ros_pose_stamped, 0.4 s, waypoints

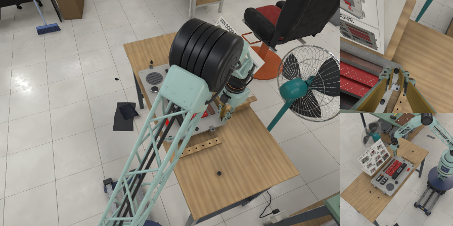R 446 -673 91, 0 0 -100, -97 -26 0, 18. Base. Camera -38 -177 1036, 53 -21 -82, -36 -93 0
pose: {position: {x: 0.4457, y: -0.6734, z: 0.0909}, orientation: {x: -0.793, y: 0.609, z: 0.002, w: 0.001}}
gripper: {position: 0.0182}
base: {forward: 0.0000, left: 0.0000, turn_left: 0.000}

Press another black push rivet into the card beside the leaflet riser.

pose: {position: {x: 0.4457, y: -0.6734, z: 0.0829}, orientation: {x: -0.794, y: 0.608, z: 0.002, w: 0.002}}
gripper: {position: 0.0085}
base: {forward: 0.0005, left: 0.0000, turn_left: 0.000}
